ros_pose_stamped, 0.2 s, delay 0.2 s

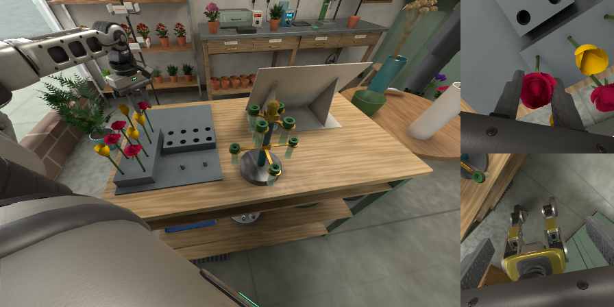R 327 -96 422, 0 0 -100, 0 -100 0, 110. L 396 560 163, 0 0 -100, -100 9 0, 32. Base. Head 30 48. Camera 108 39 485, 58 33 -74, 50 -87 0
right_pose: {position: {x: 0.3273, y: -0.0962, z: 0.4224}, orientation: {x: -1.000, y: 0.000, z: 0.000, w: 0.001}}
right_gripper: {position: 0.1100}
left_pose: {position: {x: 0.3962, y: 0.5605, z: 0.1630}, orientation: {x: -0.675, y: 0.738, z: 0.000, w: 0.001}}
left_gripper: {position: 0.0322}
base: {forward: 0.0000, left: 0.0000, turn_left: 0.000}
head: {pan: 0.523, tilt: 0.838}

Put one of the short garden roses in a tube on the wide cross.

left_pose: {position: {x: 0.3903, y: 0.5236, z: 0.2160}, orientation: {x: -0.696, y: 0.718, z: -0.001, w: 0.000}}
left_gripper: {position: 0.0314}
base: {forward: -0.0001, left: 0.0000, turn_left: 0.000}
